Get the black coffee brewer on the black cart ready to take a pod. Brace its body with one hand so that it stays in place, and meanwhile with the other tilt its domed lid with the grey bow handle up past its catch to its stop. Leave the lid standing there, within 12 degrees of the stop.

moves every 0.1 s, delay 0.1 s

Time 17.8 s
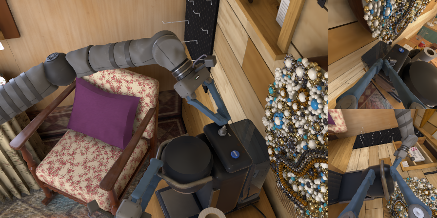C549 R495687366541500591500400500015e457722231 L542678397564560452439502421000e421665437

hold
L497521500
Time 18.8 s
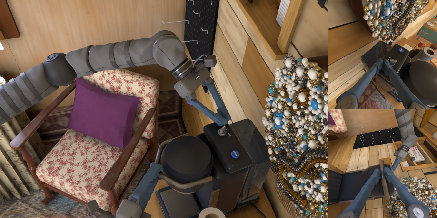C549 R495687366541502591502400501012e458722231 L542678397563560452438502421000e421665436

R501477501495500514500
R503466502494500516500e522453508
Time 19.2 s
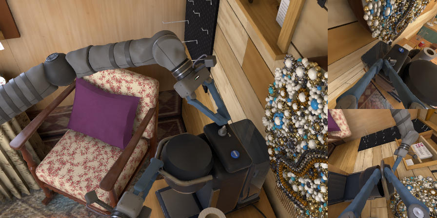C549 R495680366539514591519402507012e463710233 L542678397563560452438502421000e422665436

R511464504492501520500
R513465506492501520500
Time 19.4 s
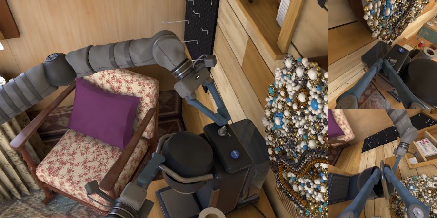C549 R496674366537523590530405512012e467701235 L542678397563560452438502421000e422665436

R516465507492501519500
R519467508493500518500
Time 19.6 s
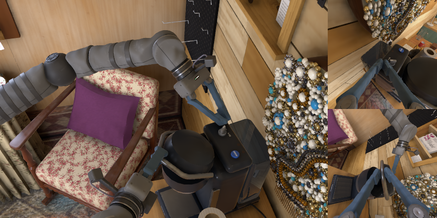C549 R498668367533533588542411517012e469694239 L542678397563560452438502421000e422665436

R521468508493500516500
R523470509494501515500
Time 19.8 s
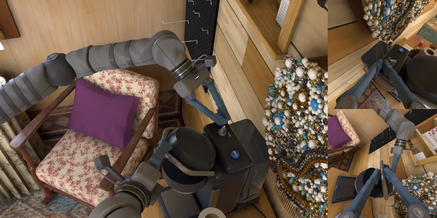C549 R500664368531537588548415520012e471687243 L542678397563560452438502421000e422665436

R525472510494501514500
R528474511494501514500
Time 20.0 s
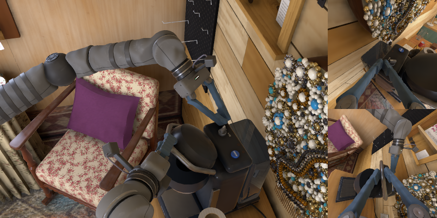C549 R503659369527543586555420522012e472681247 L542678397563560452438502421000e422665436

R529476512495501513500
R530479512495501512500
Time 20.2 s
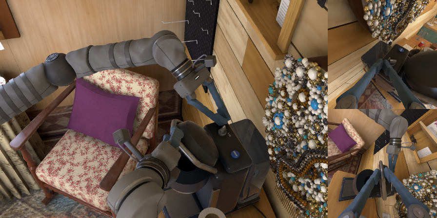C549 R508654371522549584563426526012e473675252 L542678397563560452438502421000e422665436

R530482512496501510500
R529486512497501508500
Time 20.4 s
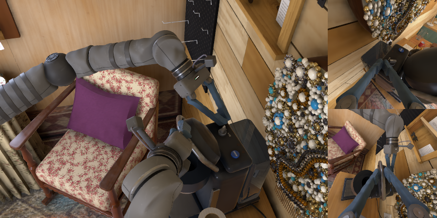C549 R511652372520552583566430527013e473670257 L542678397563560452438502421000e422665436

R527489511498501506500
R523493509498502504500
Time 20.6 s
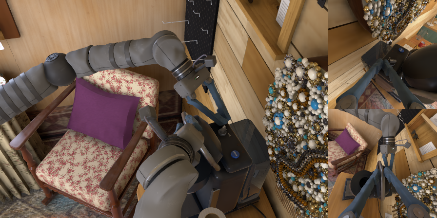C549 R514650374517554583569434529013e472666262 L542678397563560452438502421000e422665436

R518496507499502502500
R513499505
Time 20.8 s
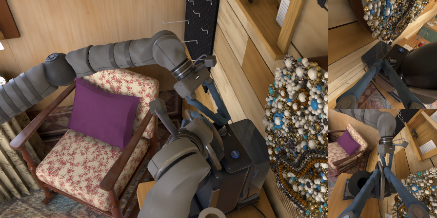C549 R517648375516555582571436529013e472663265 L542678397563560452438502421000e422665436

hold
hold
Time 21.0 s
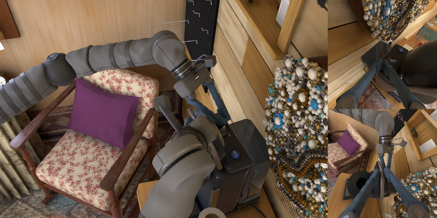C549 R518648375516555582571436529013e472662266 L542678397563560452438502421000e422665436

R506502502500501499500
hold
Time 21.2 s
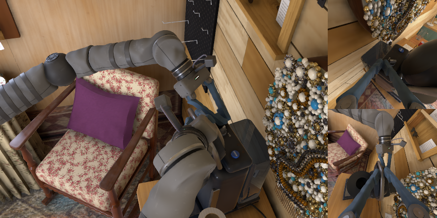C549 R518648375516556582571436529013e471662266 L542678397563560452438502421000e422665436

hold
hold
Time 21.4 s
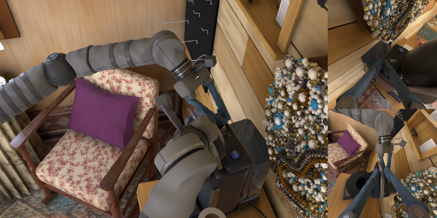C549 R518648375515556582572437530013e471662267 L542678397563560452438502421000e422665436

R501501501500500500500
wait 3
R502501501500500500530
hold
hold
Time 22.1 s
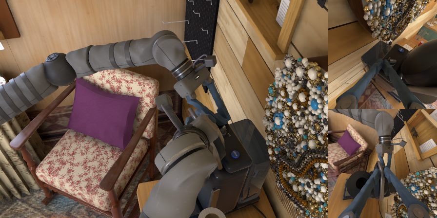C549 R518648375515556582572437530013e471662267 L542678397563560452438502421000e422665436

hold
hold
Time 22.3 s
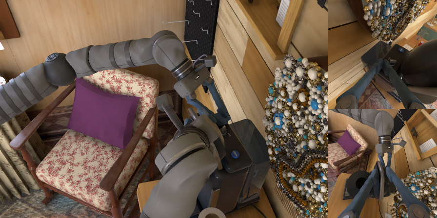C549 R518648375515556582572437530043e471662267 L542678397563561452438502421000e422665436

hold
R500500500 L499523500
R500496495500501499500 L500514500
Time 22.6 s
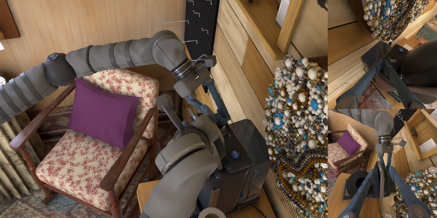C549 R518648375515556582572437530043e471662267 L542678397563561452438502421000e422665436

R499490486 L500500500
R495480473501501499500 L496482504
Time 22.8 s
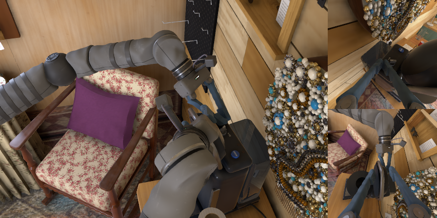C549 R518647374516556581571436529043e471662265 L542679397562562452438501421000e422664435

R491470460 L488462510
R485461450 L477445519
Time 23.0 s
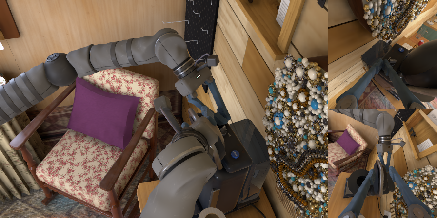C549 R517643369517555582571436528043e471660261 L541675398561563452438500422000e422662434

R482455443500500500531 L466441526500500500531
R481454443 L456448532
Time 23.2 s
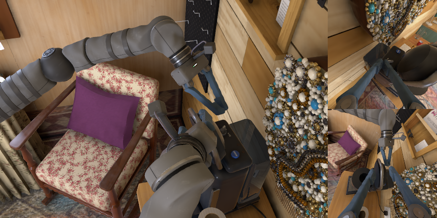C549 R515636360517555582571436528043e470657255 L536666402561563452438500421000e419657436

R483458446499500500540 L449456536500500500540
R485465456499500500540 L446465534500500500540
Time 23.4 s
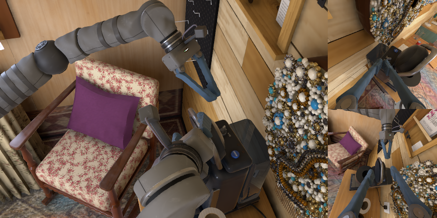C549 R512629351517555582571436528077e468653250 L529658407561563452438501421023e414653441

R489473466500500500522 L449474532500500500539
R493483479 L462484522
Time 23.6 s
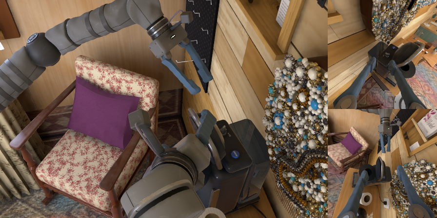C549 R510625345518555582571436528099e466651246 L521653412562563453439501421057e407652447

hold
hold
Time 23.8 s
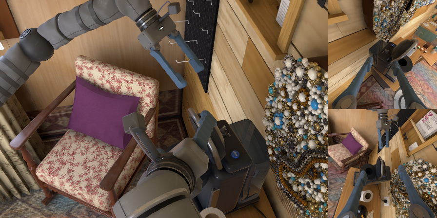C549 R509622343517555582571436528099e465650245 L516651415562563453439501421062e403652450

hold
R500500500
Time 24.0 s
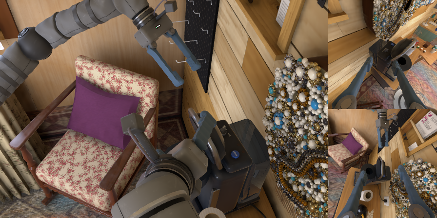C549 R509622342517555582571436528099e465650245 L515651415561563452438501421062e403652450

hold
L500500500
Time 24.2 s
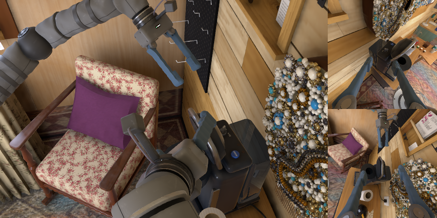C549 R509622342517555582571436528099e465650245 L515651416561563452438501421062e403652450

hold
hold
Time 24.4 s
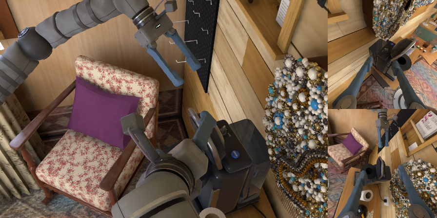C549 R509622342517555582571436528099e465650245 L515651416561563452438501421062e403652450

hold
hold
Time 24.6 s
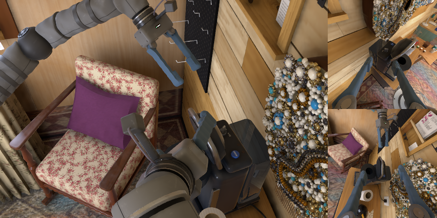C549 R509622342517555582571436528099e465650245 L515651416561563452438501421062e403652450

hold
hold
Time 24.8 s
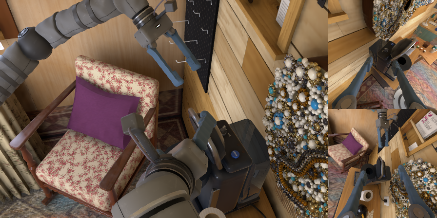C549 R509622342517555582571436528099e465650245 L515651416561563452438501421062e403652450

done
